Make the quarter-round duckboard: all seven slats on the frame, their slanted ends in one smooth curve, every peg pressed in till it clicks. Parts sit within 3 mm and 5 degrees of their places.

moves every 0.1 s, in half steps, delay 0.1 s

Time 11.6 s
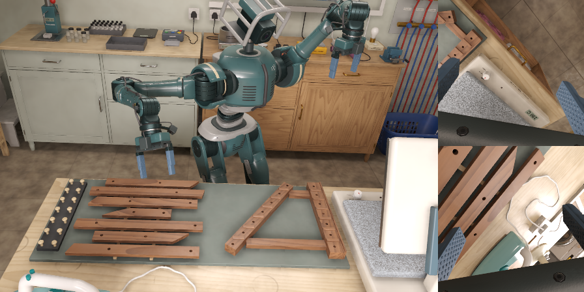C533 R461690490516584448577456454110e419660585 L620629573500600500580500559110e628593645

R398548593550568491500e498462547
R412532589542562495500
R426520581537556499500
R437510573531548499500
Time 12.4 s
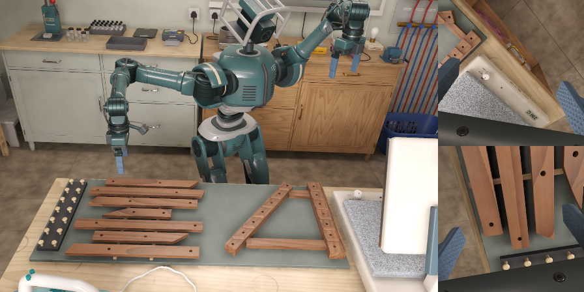C533 R427703523500600496509496400110e419648601 L620629573500600500580500559110e628593645

R490498513506508499500
R498500503
hold
hold
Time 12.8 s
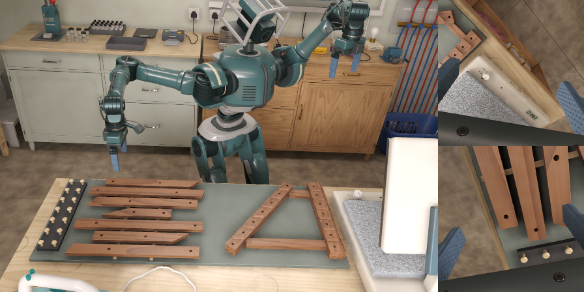C533 R425702527500600500500500400110e419646602 L620629573500600500580500559110e628593645

R510500503
R523500506499500502460
R544500512499500502460
R560504517500498500460
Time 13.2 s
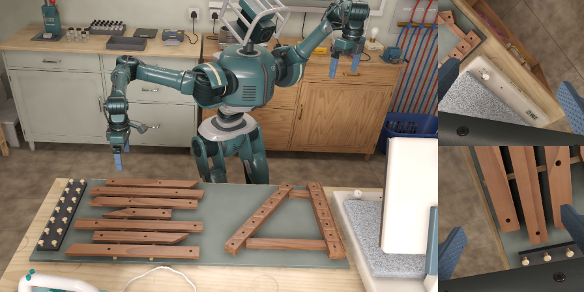C533 R428702528500600500501500400101e420646603 L620629573500600500580500559110e628593645

R564530520502498501460
R558560517502498501460
R546580513500498500466
R532584508
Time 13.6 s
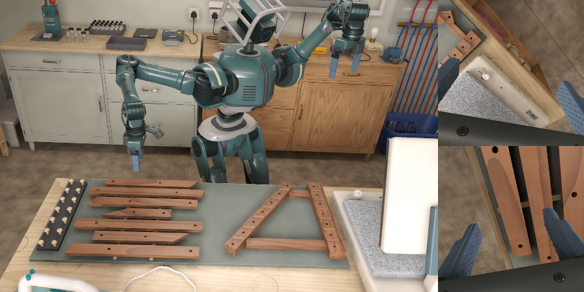C533 R441711531499600500502500400065e420646603 L620629573500600500580500559110e628593645

R522572505
R515556504
R509538502e497514490
R504524501e499510492
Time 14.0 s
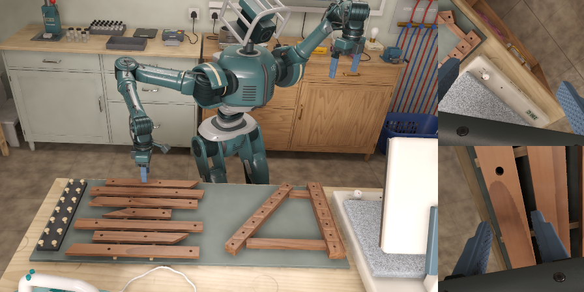C533 R445725533499600500502500400045e419647600 L620629573500600500580500559110e628593645

R502512501e500504497
hold
R500500500
hold
hold
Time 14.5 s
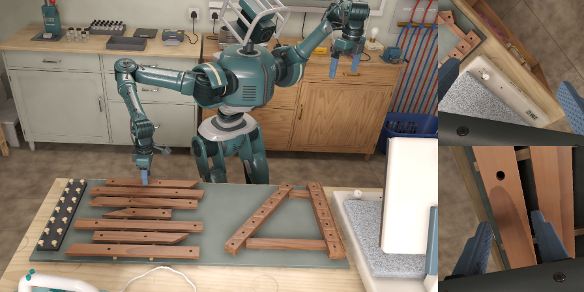C533 R446728533499600500502500400045e419648599 L620629573500600500580500559110e628593645

R500508500
R500516500503500500500
R500522500
R500520500
R500514500
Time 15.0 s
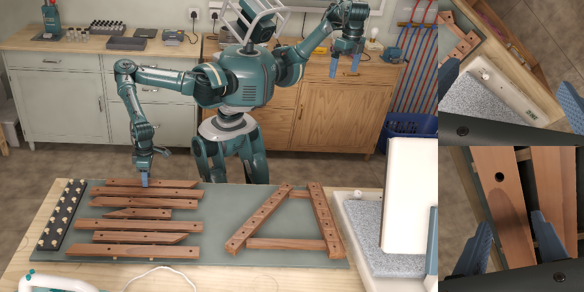C533 R446730533499600501502501400045e419649597 L620629573500600500580500559110e628593645

R500508500
hold
hold
R500500500500500500460
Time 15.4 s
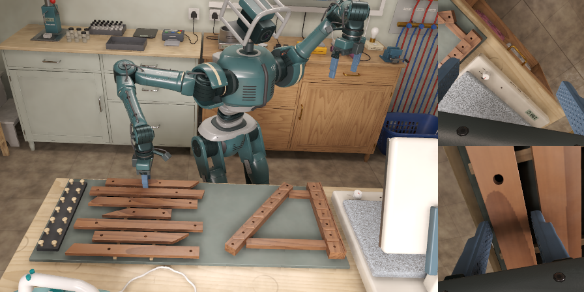C533 R445733533499600501502501400045e419649596 L620629573500600500580500559110e628593645

R500500500500500500460
R500500500500500500460
R500500500500500500490
R500500500500500500490
